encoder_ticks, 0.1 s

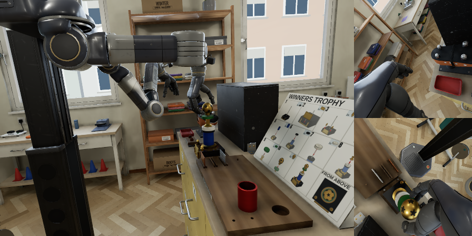R joints -5 88 -84 64 88 -96 -127, 500 74 224, 53 16 -83, -80 -22 -56, 54, tips 15 12 124, 24 81 125, 6 81 125, -10 40 66, -22 39 60. L joints 8 39 34 123 -23 -115 -17, 375 430 261, 0 0 -100, -72 -69 1, 96, tips 15 12 123, 21 -106 124, 4 -106 125, -13 -107 122, -28 -104 102. Torso joints 713. Base. Camera 287 -770 361, 9 98 -20, 99 -11 -7
1994,3046,1098,2773,3046,952,599,54,15,12,124,24,81,125,6,81,125,-10,40,66,-22,39,60,2136,2488,2434,3447,1781,738,1860,96,15,12,123,21,-106,124,4,-106,125,-13,-107,122,-28,-104,102,713,0,0,2048

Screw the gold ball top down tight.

2031,3053,1088,2831,3034,967,401,44,15,17,124,24,76,125,6,76,125,-10,40,66,-21,39,59,2141,2498,2428,3446,1777,731,1857,96,15,12,123,21,-106,124,4,-106,125,-13,-107,122,-28,-104,102,709,0,0,2048
